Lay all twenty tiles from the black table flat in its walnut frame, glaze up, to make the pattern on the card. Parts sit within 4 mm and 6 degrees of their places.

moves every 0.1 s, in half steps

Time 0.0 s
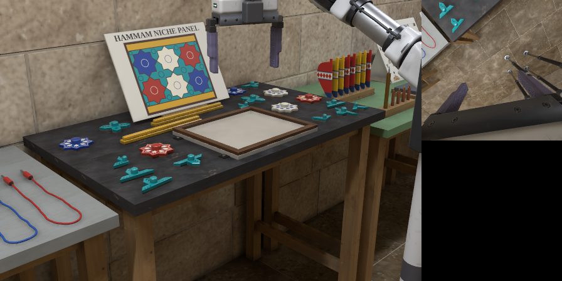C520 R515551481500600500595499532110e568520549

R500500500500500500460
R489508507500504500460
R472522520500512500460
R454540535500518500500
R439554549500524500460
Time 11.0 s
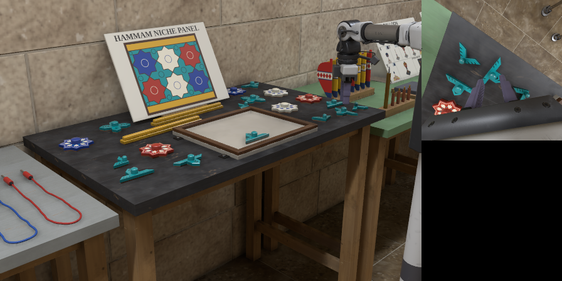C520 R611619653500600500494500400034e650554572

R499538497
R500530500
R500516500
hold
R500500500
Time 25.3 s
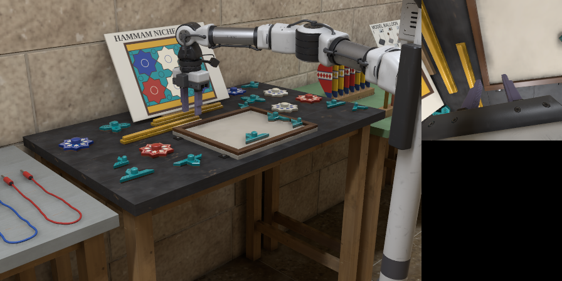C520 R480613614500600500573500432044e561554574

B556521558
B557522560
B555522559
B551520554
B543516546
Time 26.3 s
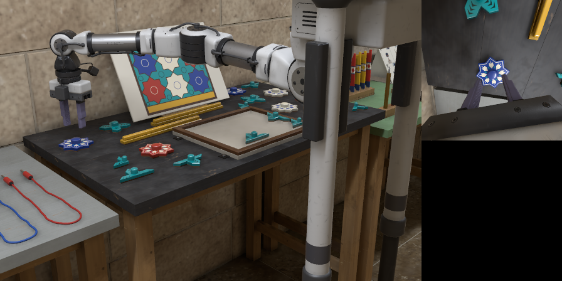C520 R403613591501600501590499456044e492554576

hold
hold
hold
hold
R496516494
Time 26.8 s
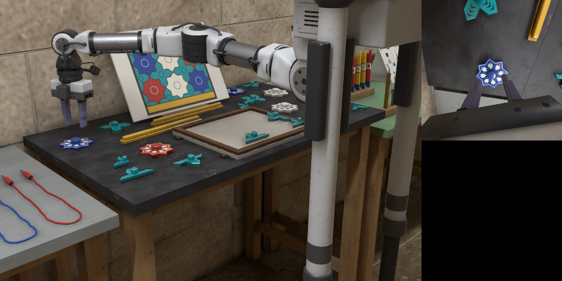C520 R404613591501600500590500456044e493554576

R493532491498498499500
R494526494
hold
hold
hold
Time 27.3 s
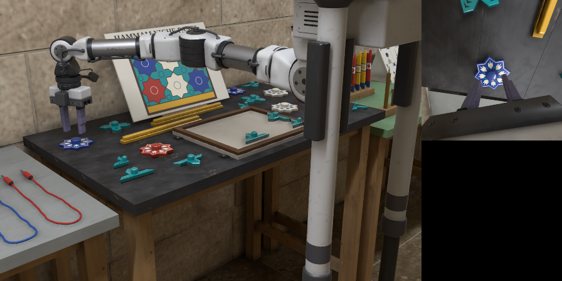C520 R403617589501600500590499457044e491557575

hold
R500518500
R503534499502500501500
R503536499
R500528500
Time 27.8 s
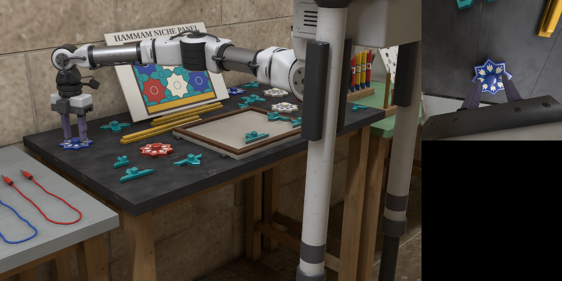C520 R403623589501600500590500457044e492559576

R500516500
hold
hold
R500500500500500500481
hold
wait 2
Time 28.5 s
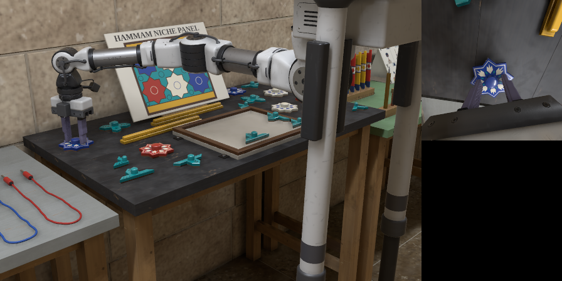C520 R403625589501600500590500457036e492560576

hold
hold
R500496500
R502474501
R508450503
R538438507499496502500
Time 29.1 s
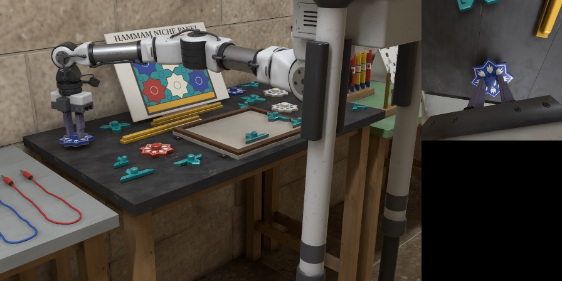C520 R403620589501600500590500457027e493557577

R571444510500490500500
R596462516500486500500
R607480516498484499500
R610492517499484497500
R611496515499484497500
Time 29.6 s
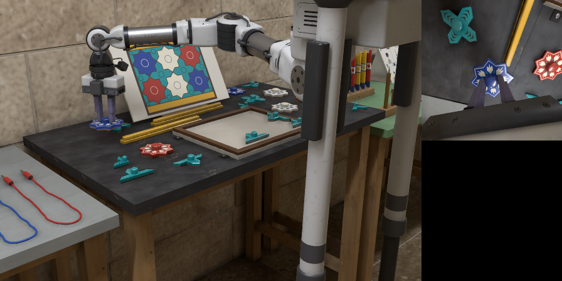C520 R428611593500600501595500468027e518549594

R611498515498486499500
R612500518498486499500
R612500518498484499500
R610500517498484499500
R610500517501484498500
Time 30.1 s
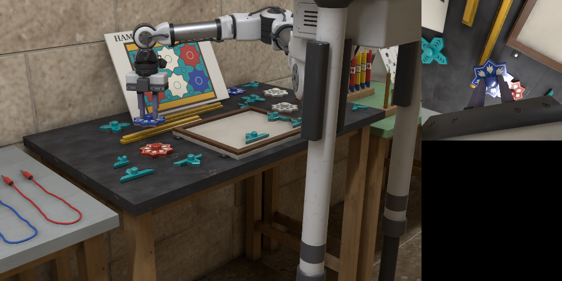C520 R458610598499600500598501482027e548547603

R610500517501484498500
R610500517498484499500
R609502516498484499500
R602502516499486497500
R590502514499488497500
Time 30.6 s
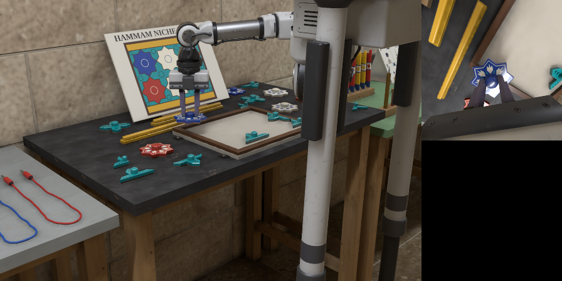C520 R487611603500600500600500496027e577547601

R571504510500490500500
R549506506500494500500
R526514505
R508522503
R500516500
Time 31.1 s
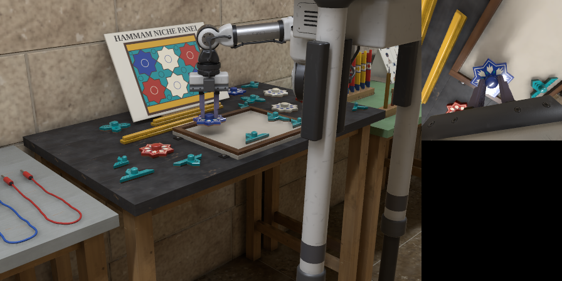C520 R498614605500600500600500501027e588548598

R500504500500498500500
hold
hold
hold
R499510497
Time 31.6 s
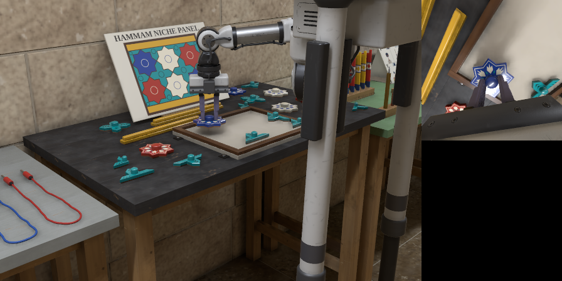C520 R498614605500600500600500502027e588549598

R499520497
R500526500
R502526501
R500520500
R500514500500500500511
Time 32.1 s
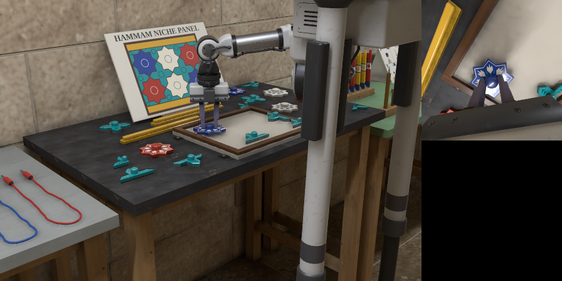C520 R498621604500600500600500502027e588552599

hold
R500502500
hold
R500496500
R497476497
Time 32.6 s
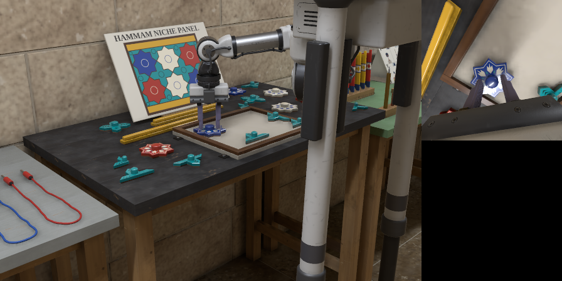C520 R498621604500600500600500502038e588552599

R489458490
R462460468
R435472448500502500506
R420486436500504500500
R419494434500504500500
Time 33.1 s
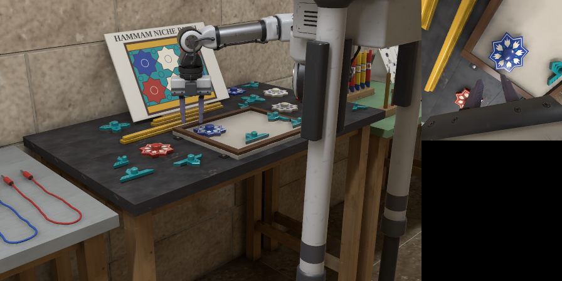C520 R484613592500600500600500500041e576547601

R422500433500504500500
R421506435500504500500
R425512440
R435518448500502500500
R452518460
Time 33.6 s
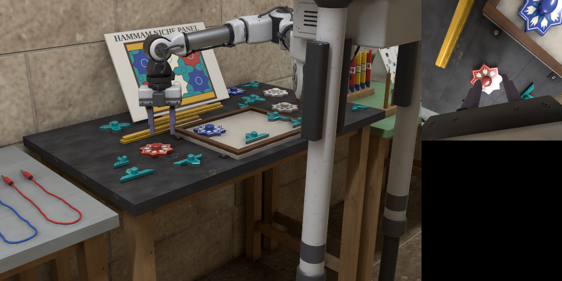C520 R465616576501600500600499497044e552547603

R467514472499502502500
R482508485
hold
R500500500
hold
hold
